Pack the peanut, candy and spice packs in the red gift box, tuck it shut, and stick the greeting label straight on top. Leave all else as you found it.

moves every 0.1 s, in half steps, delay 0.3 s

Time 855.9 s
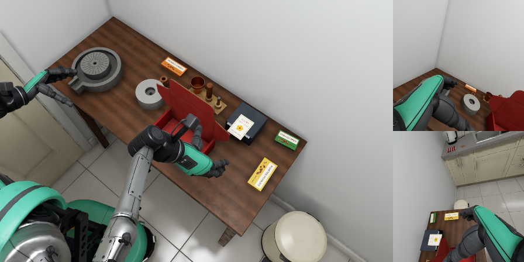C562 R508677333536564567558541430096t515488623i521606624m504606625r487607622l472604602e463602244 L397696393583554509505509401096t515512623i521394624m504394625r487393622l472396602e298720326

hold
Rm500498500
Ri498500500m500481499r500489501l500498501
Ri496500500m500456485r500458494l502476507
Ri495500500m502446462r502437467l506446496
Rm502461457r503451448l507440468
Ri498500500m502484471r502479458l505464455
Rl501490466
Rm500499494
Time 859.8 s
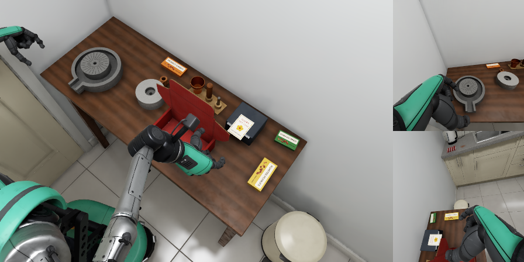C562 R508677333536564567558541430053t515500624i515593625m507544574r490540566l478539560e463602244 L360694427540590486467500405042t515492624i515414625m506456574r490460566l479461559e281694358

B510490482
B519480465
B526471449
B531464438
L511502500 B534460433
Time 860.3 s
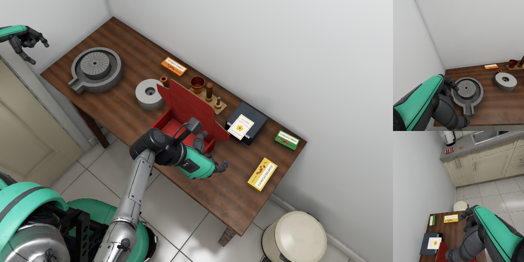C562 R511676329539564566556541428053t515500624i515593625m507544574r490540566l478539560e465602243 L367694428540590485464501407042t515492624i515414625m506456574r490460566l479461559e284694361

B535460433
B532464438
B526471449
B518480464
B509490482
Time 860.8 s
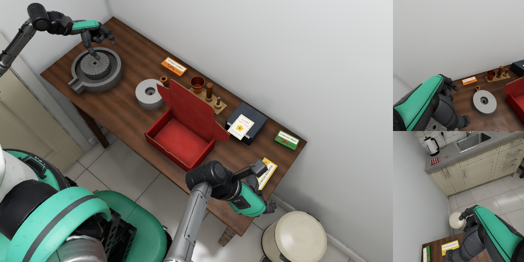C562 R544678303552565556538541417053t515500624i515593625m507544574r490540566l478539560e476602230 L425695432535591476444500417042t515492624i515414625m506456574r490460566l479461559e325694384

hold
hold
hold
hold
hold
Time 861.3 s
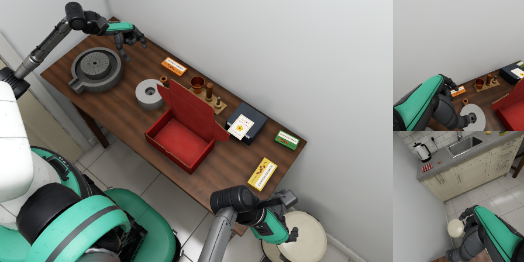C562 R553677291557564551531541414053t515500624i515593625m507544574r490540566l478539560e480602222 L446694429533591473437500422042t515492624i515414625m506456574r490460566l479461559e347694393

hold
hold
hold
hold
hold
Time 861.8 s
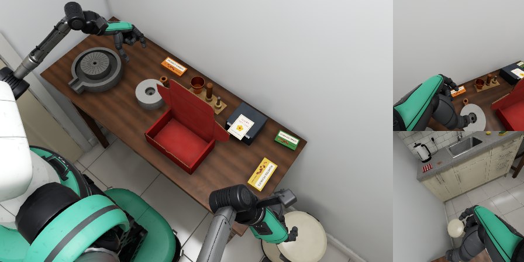C562 R553677291557565551530541414053t515500624i515593625m507544574r490540566l478539560e480602222 L446694429533591473437500422042t515492624i515414625m506456574r490460566l479461559e347694392

R503504500 L503504500
R503516500e507528490 L503516500e501516501
R500532500e511556486 L500534500e500534503
R499550501e511568489 L499550499e500548503
R500554503e510564493 L499552501e499550501
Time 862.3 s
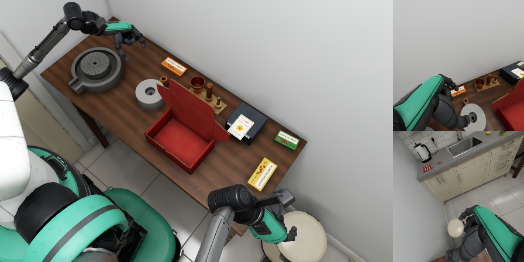C562 R553678291557564551531541414053t515500624i515593625m507544574r490540566l478539560e480602222 L445695430533591473437500422042t515492624i515414625m506456574r490460566l479461559e347695392

R501546501e504556496 L501546501e499546504
R500540500e499552496 L500542500e500544506
R499534499e496550496 L499534499e502542507
R497524497e490546493 L499522499e503538511
Re491528494
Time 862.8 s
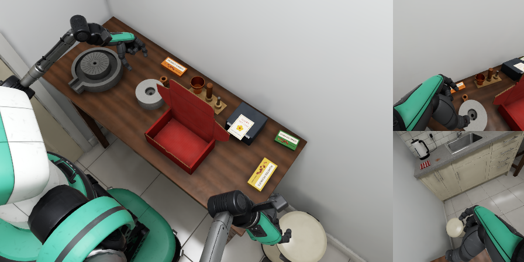C562 R553690291557564551531541414053t515500624i515593625m507544574r490540566l478539560e483617220 L445708430533591473437500422042t515492624i515414625m506456574r490460566l479461559e347706393

L500496500
hold
L499502499
hold
hold
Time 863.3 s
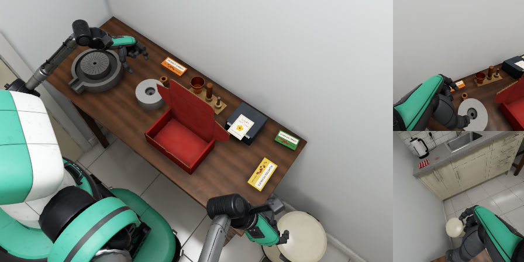C562 R553694291557564551531541414053t515500624i515593625m507544574r490540566l478539560e481626218 L445711430533591474437500422042t515492624i515414625m506456574r490460566l479461559e347713395

R499504504504502501500
R496510513513504507500
R492520526526506514500e508512497
R488526538538510521500e513516496
R482530553550514526500e517522494
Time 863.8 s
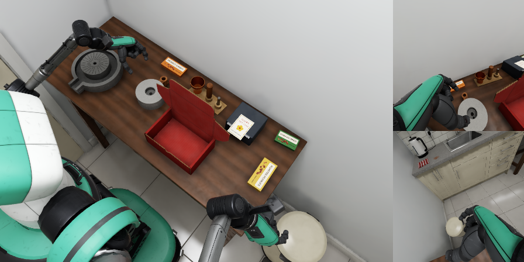C562 R552694292557564552529543415053t515500624i515593625m507544574r490540566l478539560e481626218 L445711430533591473437500422042t515492624i515414625m506456574r490460566l479461559e347713394

R478530565561520532500e523528494
R476528577571526541500e525534494
R473520588580532550500e528540494
R475510598589540558500e531546497
R479496602593546568500e534550500
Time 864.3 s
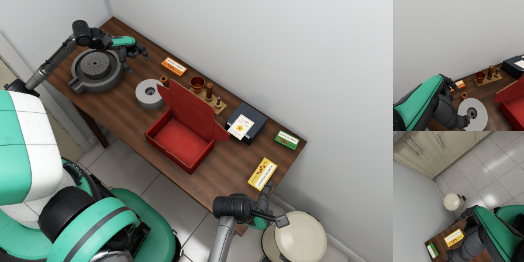C562 R548701305553550569505579439053t515500624i515593625m507544574r490540566l478539560e486631217 L445711430533591473437500422042t515492624i515414625m506456574r490460566l479461559e347713394

R485480602597552578500e534554502
R496468599599558588500
R510462590599562596500
R527458579598564603500
R545462566598566609500
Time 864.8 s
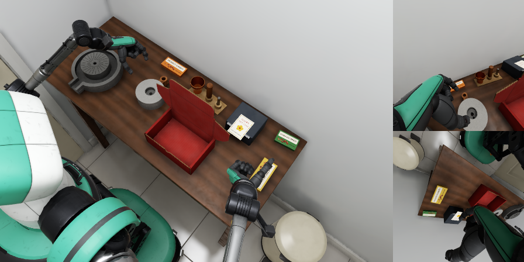C562 R543700331563523574444579523053t515500624i515593625m507544574r490540566l478539560e494643217 L445711430533591473437500422042t515492624i515414625m506456574r490460566l479461559e347713394

R559474551594568613500
R568492539591568616500
R574514524587568615500
R571536513582570611500
R565558502574572605500
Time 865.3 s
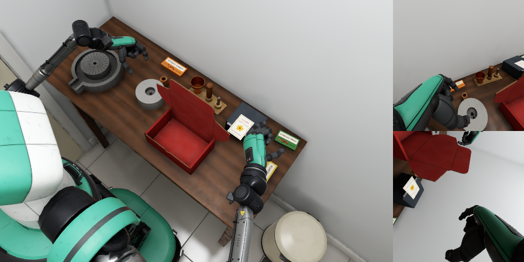C562 R554692348575540553458466584053t515500624i515593625m507544574r490540566l478539560e504659222 L445711430533591473437500422042t515492624i515414625m506456574r490460566l479461559e347713394

R552580495565572599500
R537594488556572591500e523546551
R518602484548572583500e521540553
R503602483538570573500e518534553
R487602482529568565500e515532551
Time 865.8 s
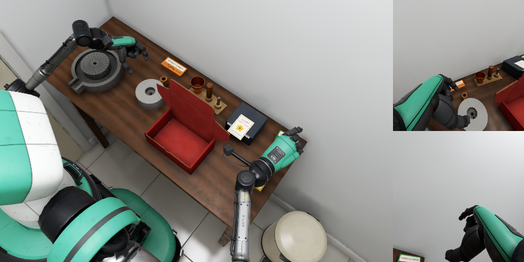C562 R570707349552570549562430535053t515500624i515593625m507544574r490540566l478539560e512674233 L445711430533591473437500422042t515492624i515414625m506456574r490460566l479461559e347713394

R476594479519564555500e512530548
R469584478513558546500e509526542
R467570479508550538500e508520538
R467558482503542531500e506516534
R470544485502534524500e503512528
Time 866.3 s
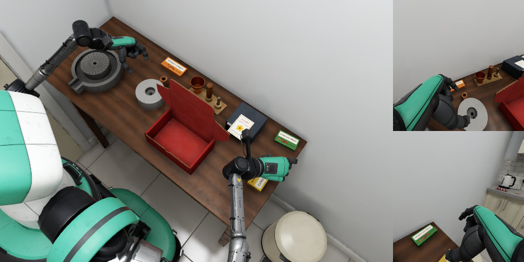C562 R567733344535582546593478470053t515500624i515593625m507544574r490540566l478539560e516683246 L445711430533591473437500422042t515492624i515414625m506456574r490460566l479461559e347713394

R476530488500526517500e502510521
R486518492499516510500e502506513
R493510496
R499500499499502501500
hold
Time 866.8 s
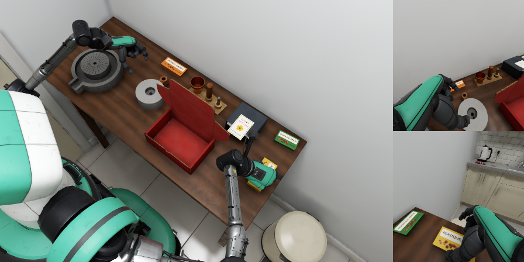C562 R560746340529588539581499441053t515500624i515593625m507544574r490540566l478539560e518687253 L445711430533591473437500422042t515492624i515414625m506456574r490460566l479461559e347712394

hold
R501506501
R500514503t500502500i500499500
R500526503
R500532503t500504500i500497500
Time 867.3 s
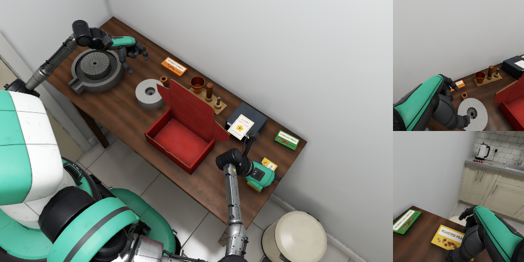C562 R559746340529588537580500440053t515500624i515593625m507544574r490540566l478539560e518687254 L445711430533591473437500422042t515492624i515414625m506456574r490460566l479461559e347713394

R499536501t500505501i500493501r500500499
R500534500t500502500i500498500r500500499
R500526500r499500500
R500516500r500500501
R499508499
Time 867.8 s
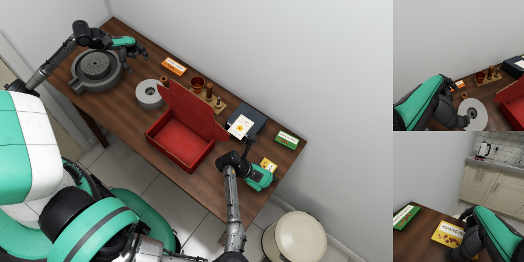C562 R559754340528588537580500440046t515505625i515588625m507544574r490540566l478539560e517690256 L445711430533591473437500422042t515492624i515414625m506456574r490460566l479461559e347713394

hold
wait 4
R500502500
R500506500
R500510500
R500510500
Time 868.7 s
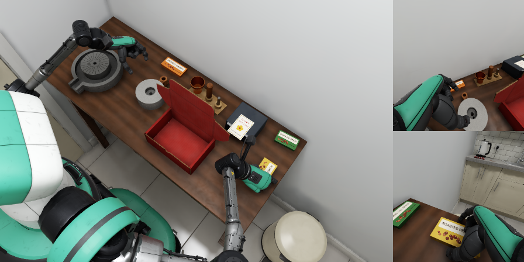C562 R559757340528588537580500440047t515504624i515589625m507544574r490540566l478539560e517692256 L445711430533591473437500422042t515492624i515414625m506456574r490460566l479461559e347713394

R500508500
R500500500
hold
Rt499500500
hold
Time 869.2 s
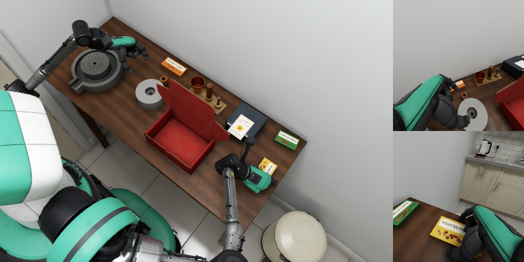C562 R559759340528588538580500440047t516505624i515589625m507544574r490540566l478539560e517692257 L445711429533591473437500422042t515492624i515414625m506456574r490460566l479461559e347713394

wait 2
R500498500t499505500i499494500
R500496500t500506500i500493500
Ri500493500
Rt500505500i500494500
Rt500505500i500495500
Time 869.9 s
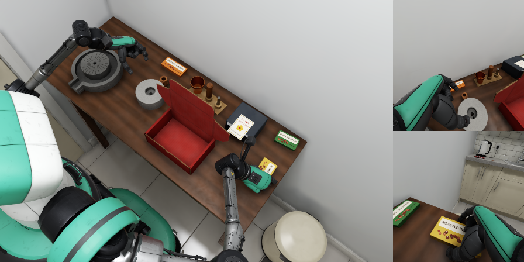C562 R559759340528588537580500440045t515505624i515588625m507544574r490540566l478539560e517692257 L445711430533591473437500422042t515492624i515414625m506456574r490460566l479461559e347713394

Ri500495500
Rt500502500i500497500r500500499
Rt501509500i501491500m500500498r500500498l501501498
R500498500t501516499i502484498m500500497r500500497
R500490500t501517498i502483497m500500497r500500497l501500497
R499482499t501519498i502481497m500500497r500500497l501500497
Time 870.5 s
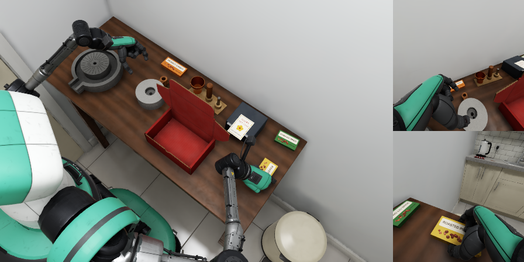C562 R559758340528588537580500440035t515511624i515579625m507544574r490540566l478539560e517692257 L445711430533591473437500422042t515492624i515414625m506456574r490460566l479461559e347713394

R494468497499498501500t501519497m500500497r500500497
R490456496497494503500m500500497r500500497l500500498
R479444493494490506500m500500497r500500497l500500498
R464442488490484507500
R449444484486478509500m500500497r500501497l500501498
